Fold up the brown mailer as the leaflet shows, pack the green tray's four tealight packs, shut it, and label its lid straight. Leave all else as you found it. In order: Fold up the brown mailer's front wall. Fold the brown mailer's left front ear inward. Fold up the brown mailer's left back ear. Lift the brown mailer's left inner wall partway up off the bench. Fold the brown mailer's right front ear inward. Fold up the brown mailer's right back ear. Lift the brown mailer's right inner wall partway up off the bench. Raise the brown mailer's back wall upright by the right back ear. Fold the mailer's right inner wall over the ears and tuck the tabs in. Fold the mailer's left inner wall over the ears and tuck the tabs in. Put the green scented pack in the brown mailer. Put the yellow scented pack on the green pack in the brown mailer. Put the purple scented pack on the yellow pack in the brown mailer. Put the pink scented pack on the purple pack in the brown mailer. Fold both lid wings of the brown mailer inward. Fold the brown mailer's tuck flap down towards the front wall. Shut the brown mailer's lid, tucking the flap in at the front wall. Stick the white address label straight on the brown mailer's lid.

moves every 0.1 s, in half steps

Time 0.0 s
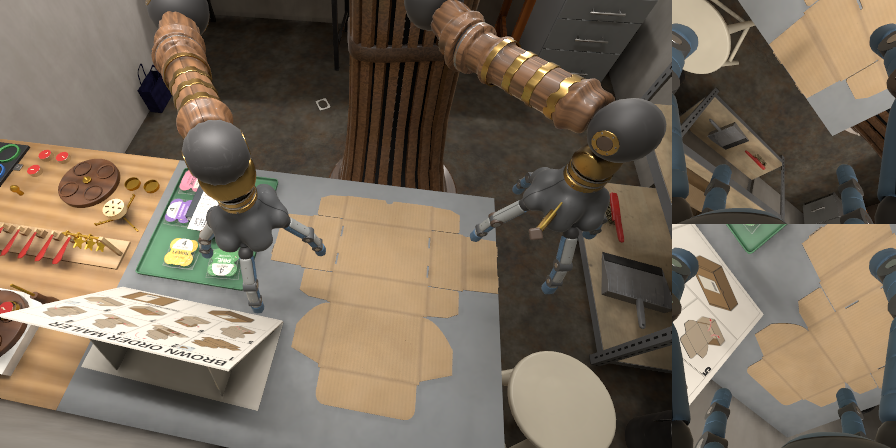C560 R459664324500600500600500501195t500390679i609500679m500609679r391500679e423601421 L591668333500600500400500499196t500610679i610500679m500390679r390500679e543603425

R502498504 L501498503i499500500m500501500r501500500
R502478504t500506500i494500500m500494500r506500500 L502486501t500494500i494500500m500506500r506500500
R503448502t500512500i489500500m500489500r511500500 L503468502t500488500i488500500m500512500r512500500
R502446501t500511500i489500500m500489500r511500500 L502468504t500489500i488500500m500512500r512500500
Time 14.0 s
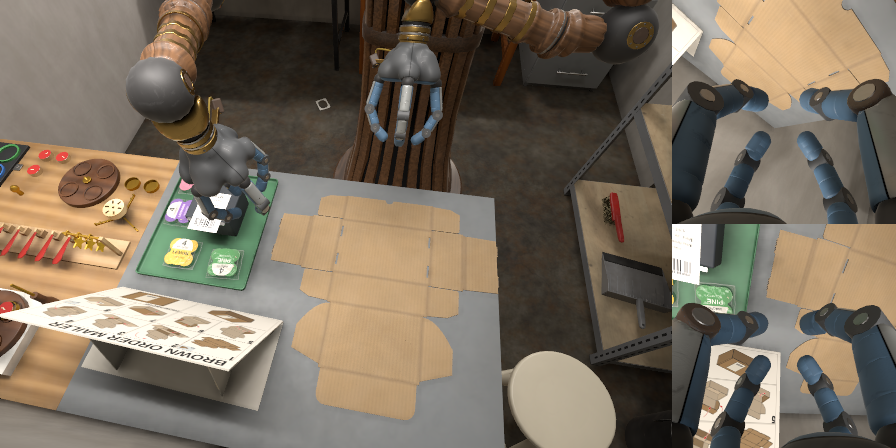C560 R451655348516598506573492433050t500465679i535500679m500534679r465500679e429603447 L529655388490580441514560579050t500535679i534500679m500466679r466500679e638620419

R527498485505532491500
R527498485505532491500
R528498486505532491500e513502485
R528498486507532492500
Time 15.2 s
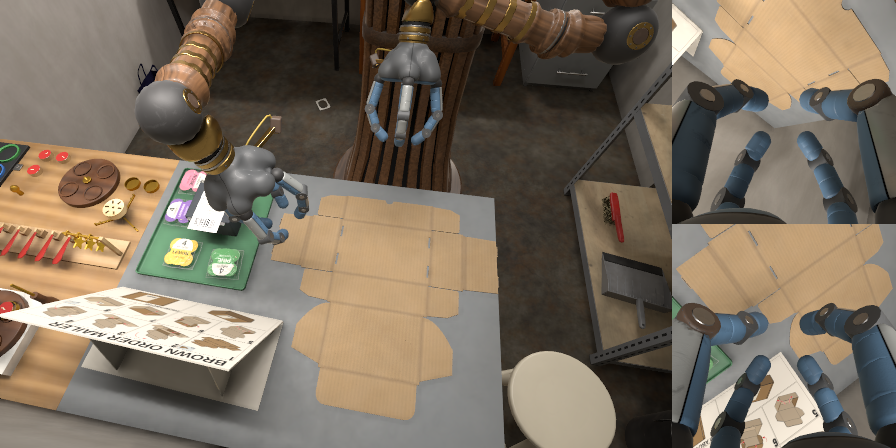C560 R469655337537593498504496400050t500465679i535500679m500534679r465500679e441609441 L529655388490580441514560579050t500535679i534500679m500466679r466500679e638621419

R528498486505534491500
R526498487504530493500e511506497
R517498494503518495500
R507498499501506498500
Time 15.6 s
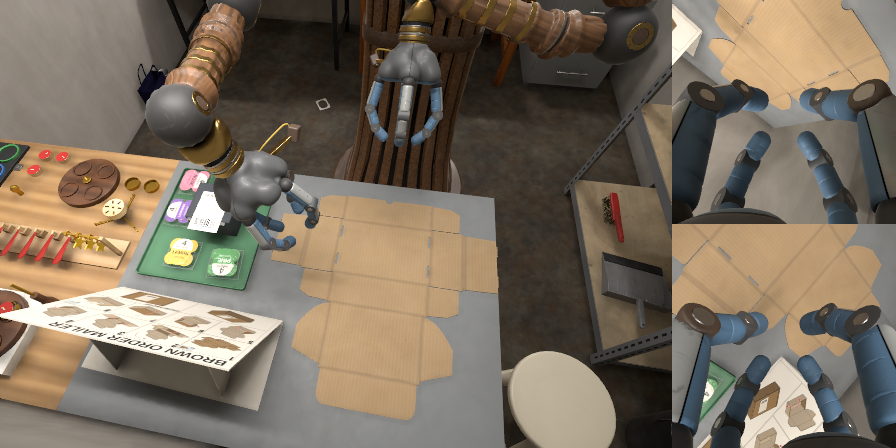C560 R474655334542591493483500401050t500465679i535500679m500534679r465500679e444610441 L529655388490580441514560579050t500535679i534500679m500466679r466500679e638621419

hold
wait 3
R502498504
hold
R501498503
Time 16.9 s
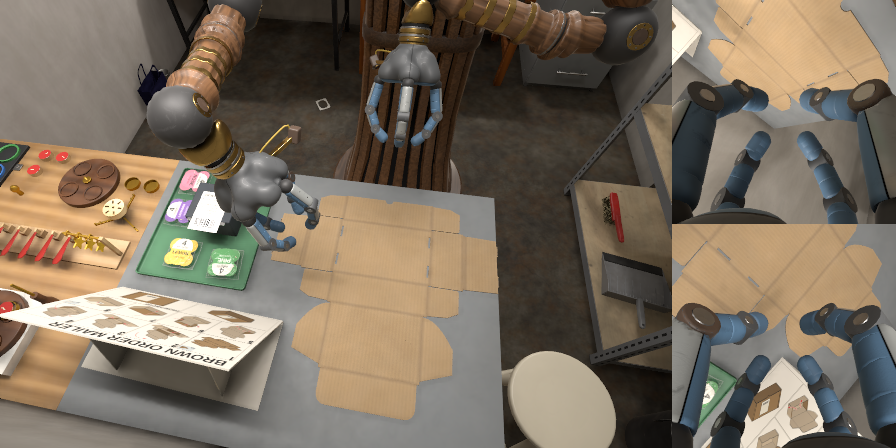C560 R474657334542591493483500401050t500465679i535500679m500534679r465500679e444612442 L529657388490580441514560579050t500535679i534500679m500466679r466500679e638622419

R502536501e498536495 L502536501e498540499
R500542500e500540496 L502544501e500540500
R502548501e502542497 L502550501e502542501
R502546504e502540497 L502548501e500542500
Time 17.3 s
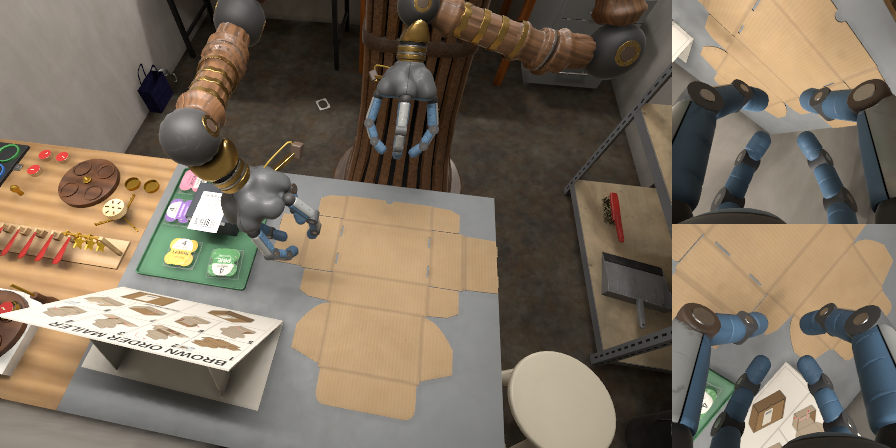C560 R474667334542591493483500401050t500465679i535500679m500534679r465500679e444621442 L529667388490580441514560579050t500535679i534500679m500466679r466500679e638631419

R502542504e500540496 L502542504e500540500
R501538503e500538496 L502538504e500540500
R502538501e500538496 L501538503e500540500
R503540502e500538496 L502540501e498540499
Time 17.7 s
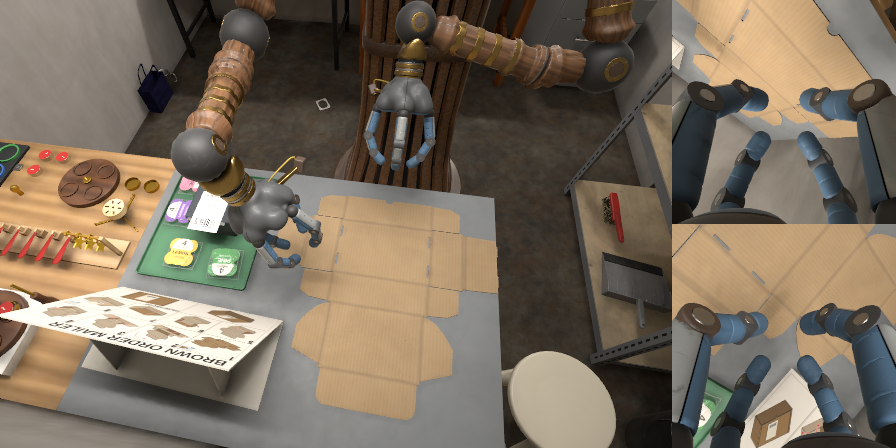C560 R474677334542591493483500401050t500465679i535500679m500534679r465500679e444630442 L529676388490580441514560579050t500535679i534500679m500466679r466500679e638640420

R503538502e498538495 L502538501e498540499
R501536503e498538495 L502538501e498540499
R501536503e498538495 L502540504e500540500
R502538501e500538496 L502540504e500542500
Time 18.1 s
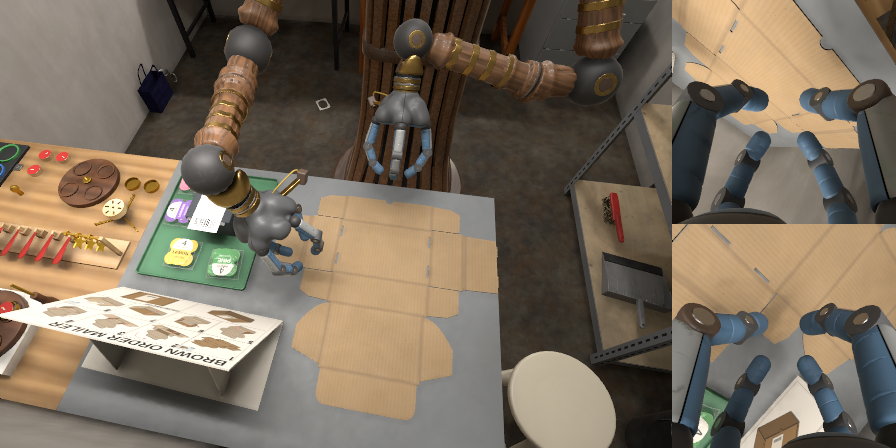C560 R474686334542591493483500401050t500465679i535500679m500534679r465500679e444640442 L529685388490580441514560579050t500535679i534500679m500466679r466500679e638649419

R502540501e500538496 L502540501e500542500
R502540501e500538496 L502540501e500542500
R503538502e500538496 L502538501e498542499
R502538504e500538496 L501540503e498542499
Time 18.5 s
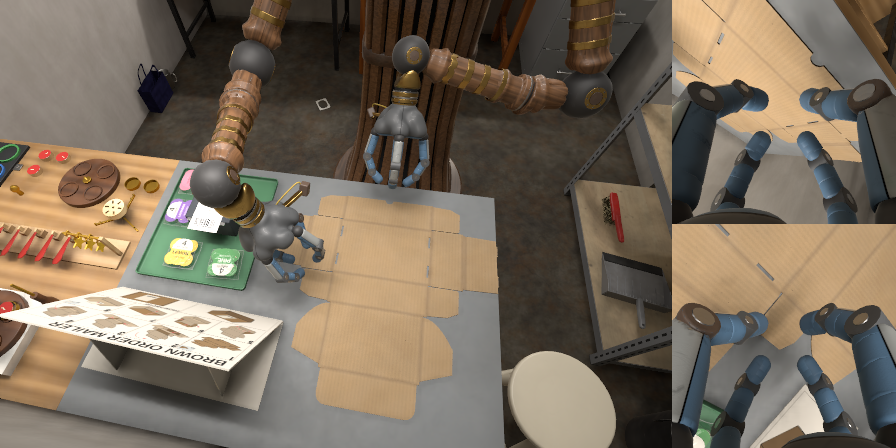C560 R474695334542591493483500401050t500465679i535500679m500534679r465500679e444649442 L529695388490580441514560579050t500535679i534500679m500466679r466500679e638658419

R501538503e499538497 L501540503e500540500
R502534501e498536495 L502534501e498540499
R502524501e497532494 L503522502e497538498
R502510501e497518494 L503512502e498522499
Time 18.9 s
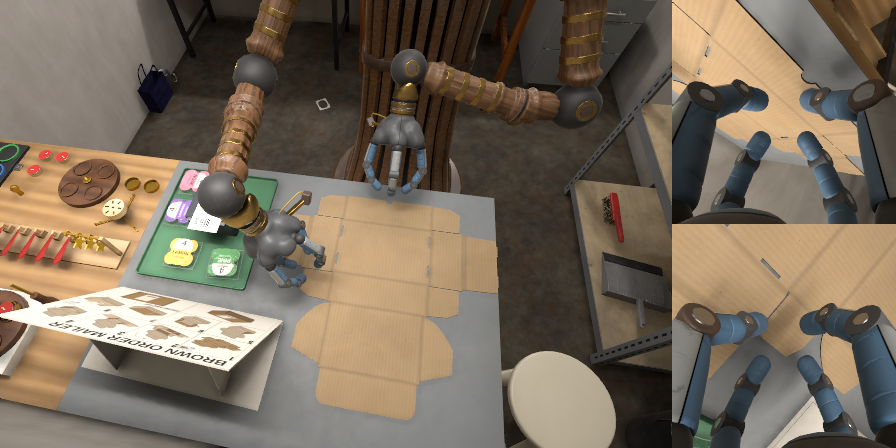C560 R474703334542591493483500401050t500465679i535500679m500534679r465500679e444657442 L529702388489580441514560579050t500535679i534500679m500466679r466500679e638667419

hold
hold
hold
L502500501
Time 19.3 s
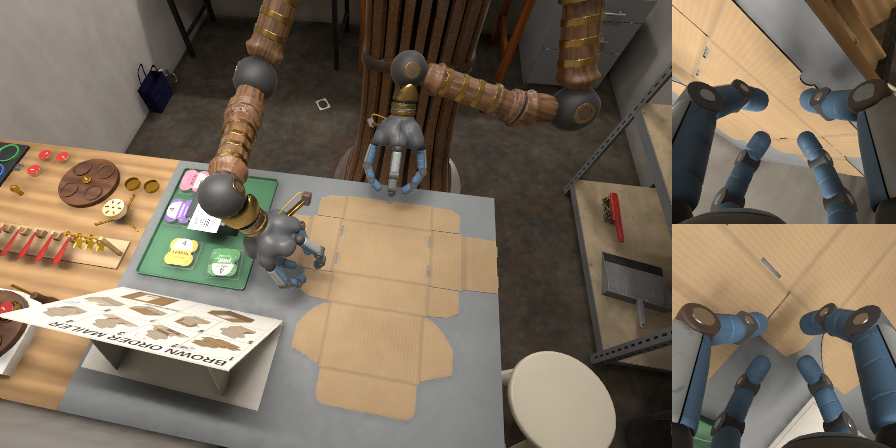C560 R474703334542591493483500401050t500465679i535500679m500534679r465500679e444658442 L529703388490580441514560579050t500535679i534500679m500466679r466500679e638668419

hold
R505518503
R510548503
R515554502
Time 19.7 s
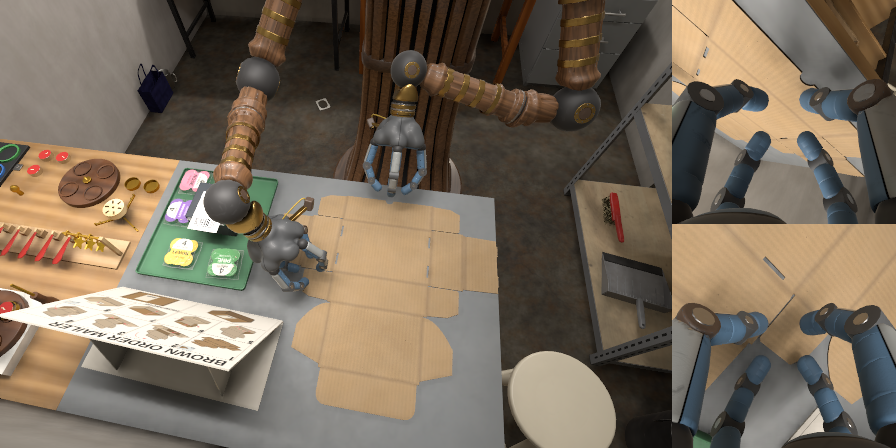C560 R475708334542591493483500401050t500465679i535500679m500534679r465500679e445659442 L529703388490580441514560579050t500535679i534500679m500466679r466500679e638668419

R522534498
R526514499
R529502498
R532500495
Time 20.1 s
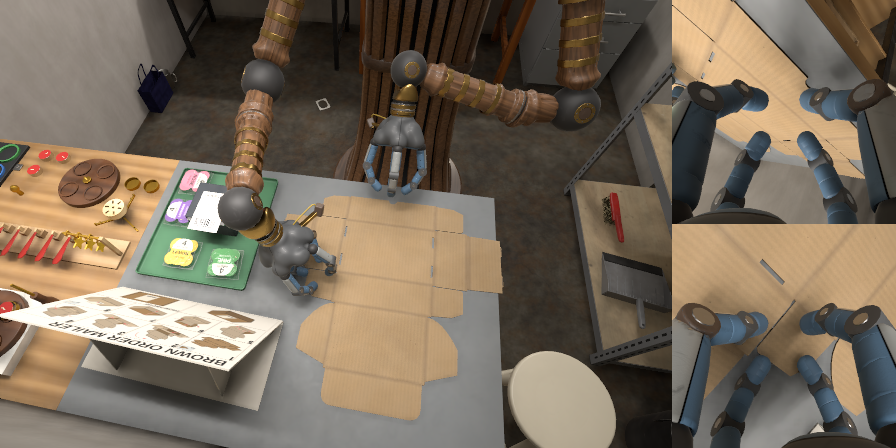C560 R480713333542591493483500401050t500465679i535500679m500534679r466500679e448661442 L529703388490580441514560579050t500535679i534500679m500466679r466500679e638668419

R534500496
R531498497
R531498497
R527500497r499500500
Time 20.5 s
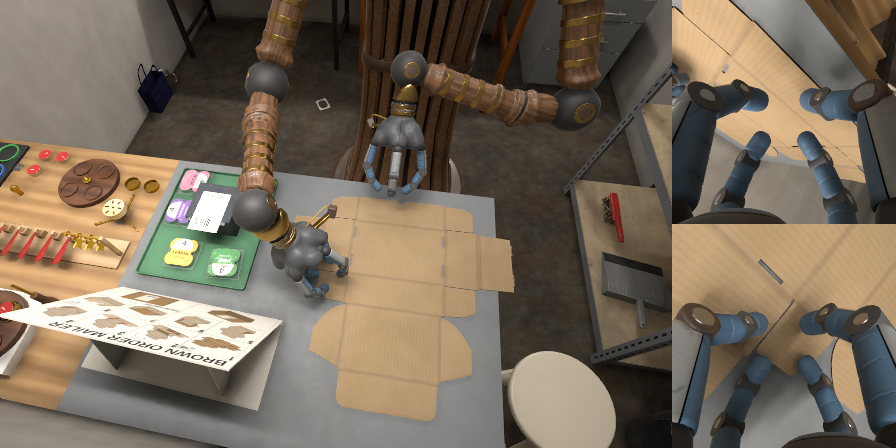C560 R487713332541591493483500401050t500465679i535500679m500534679r466500679e451661440 L529703388490580441514560579050t500535679i534500679m500466679r466500679e638668419

hold
R498488503
R486466504e484488496
R491454504499492502500e479482488
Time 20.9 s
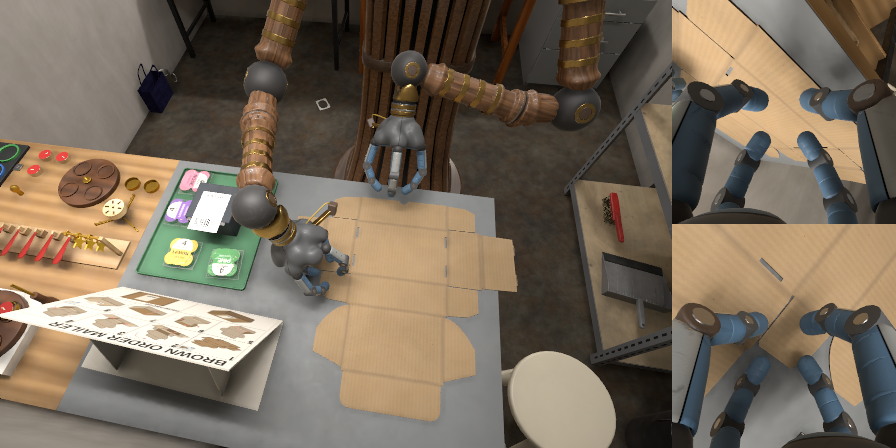C560 R487710332541591493483500401050t500465679i535500679m500534679r465500679e450660440 L529703388489580441514560579050t500535679i534500679m500466679r466500679e638668419

R511458501495480504500e486478476
R527472501493470508500
R530486501495466509500
R527496501495466509500
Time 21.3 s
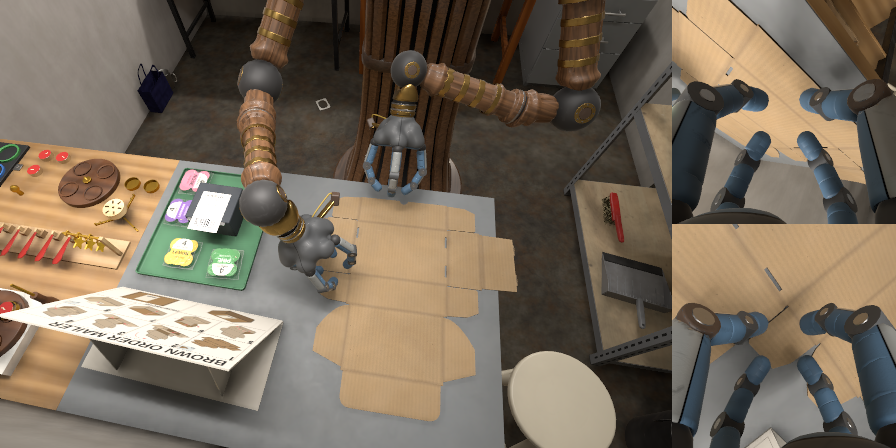C560 R491704332537593498506496400050t500465679i535500679m500534679r465500679e448656436 L529703388490580441514560579050t500535679i534500679m500466679r466500679e638668419

R526500503495466509500
R526500503493466508500
R526500503493468508500
R527500501495468509500
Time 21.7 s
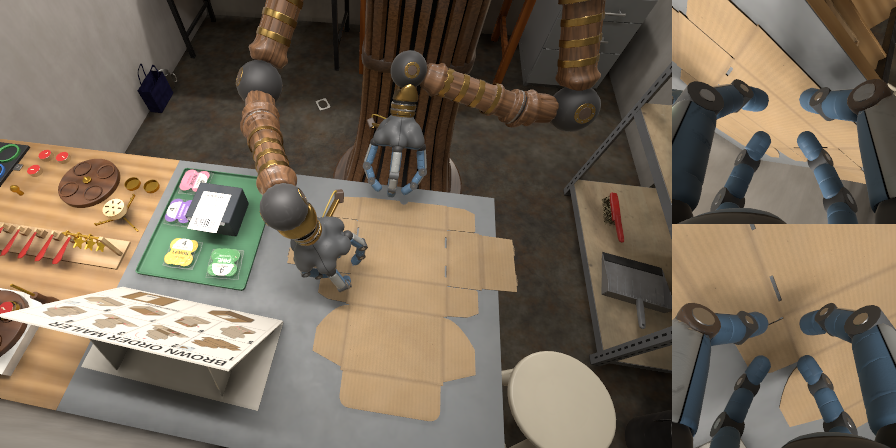C560 R495704332532595502529492405050t500465679i535500679m500534679r465500679e448653431 L529703388490580441514560579050t500535679i534500679m500466679r466500679e638668419

R527500501495466509500
R527500501493466508500
R526500503492468509500
R528500504492468509500
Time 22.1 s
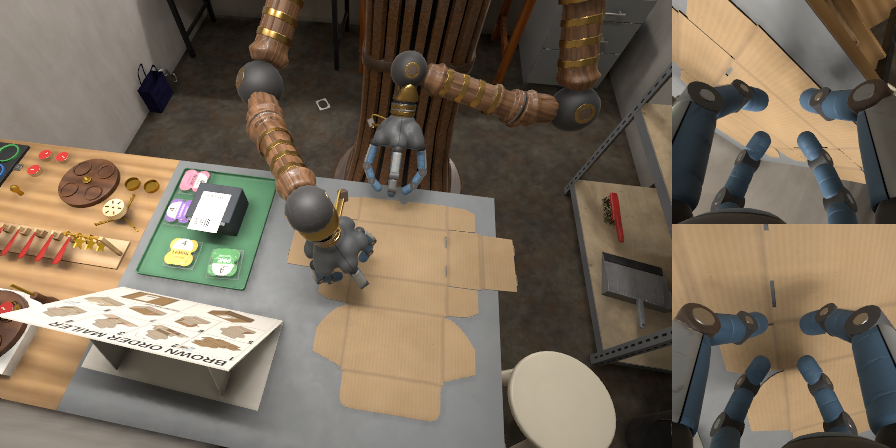C560 R501705333524597505553491416050t500465679i535500679m500534679r465500679e450651427 L529703388490580441514560579050t500535679i534500679m500466679r466500679e638668419

R526500503493468508500e502480476
R526500503495466509500
R526500503495466509500
R529500502493468508500
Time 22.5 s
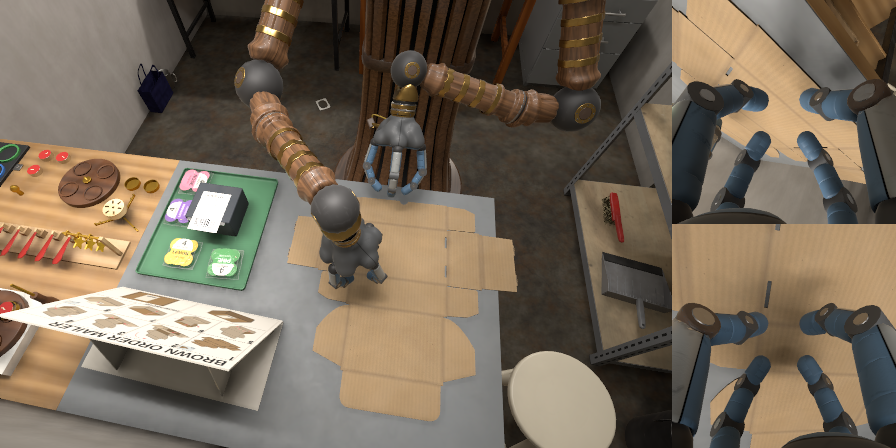C560 R507705333515599506576492435050t500465679i535500679m500534679r465500679e451647423 L529703388490580441514560579050t500535679i534500679m500466679r466500679e638668419

R527500501493468508500
R526500503495466509500
R526500503493466508500
R526500503493468508500
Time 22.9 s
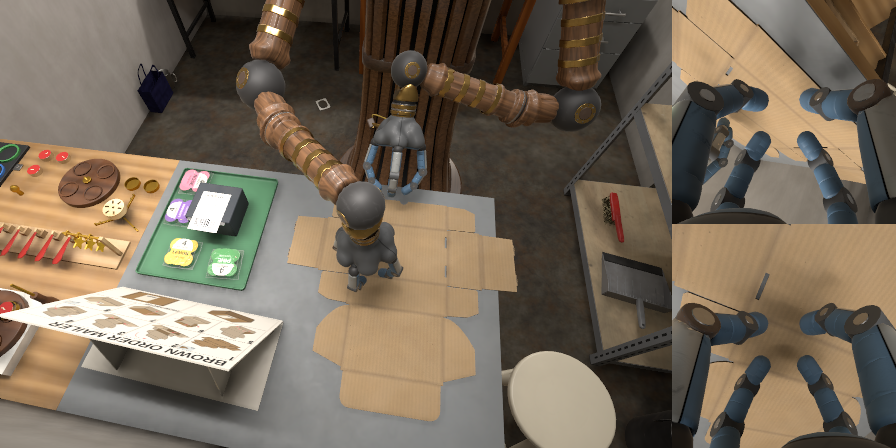C560 R512706333508600504590495457050t500465679i535500679m500534679r465500679e452645419 L529703388489580441514560579050t500535679i534500679m500466679r466500679e638668419

R525500505493468508500
R525500505493468508500
R526500503494468510500
R520500502496474507500
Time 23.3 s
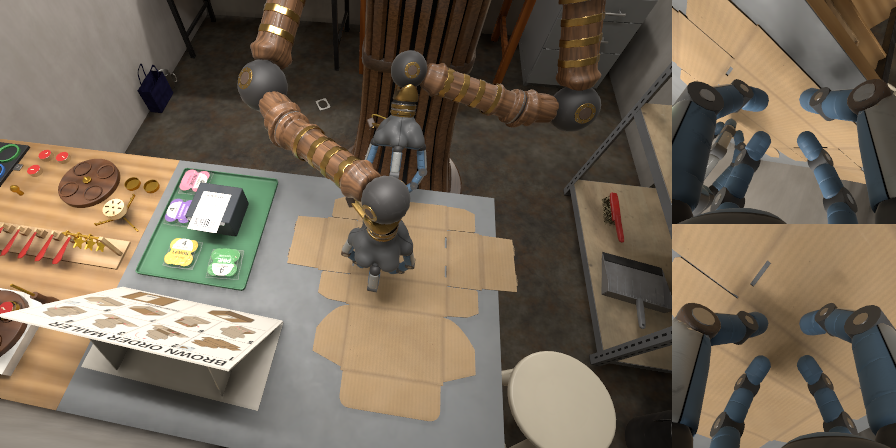C560 R518706333500600501598500480050t500465679i535500679m500534679r465500679e454642416 L529703388490580441514560579050t500535679i534500679m500466679r466500679e638668419

R510500503
R502500504500498500500
Re498494495
hold
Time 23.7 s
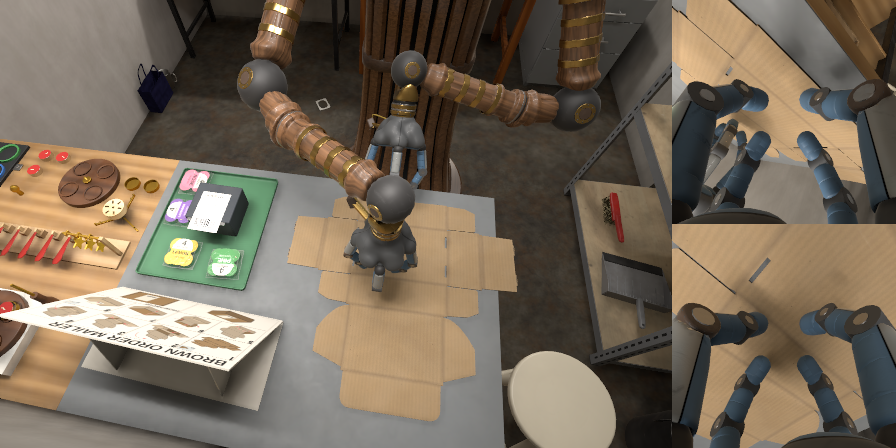C560 R518706333500600501599500483050t500465679i535500679m500534679r465500679e454642415 L529703388489580441514560579050t500535679i534500679m500466679r466500679e638668419

hold
R504530505498498499500 L500516500498498499500
R508560507498496499500 L499534497
R506562506 L498542495500498500500
